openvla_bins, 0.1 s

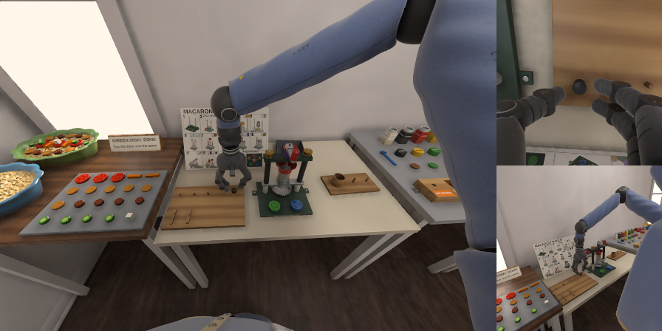R -62 82 700, -1 74 67, -100 3 -4, 36, tips 0 -30 177, 15 28 178, -15 28 178. Head 8 42. Camera 589, 0 -74 -67

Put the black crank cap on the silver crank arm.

128 131 131 128 128 128 53 128 131 128 128 125 128 128 125 128 128 128
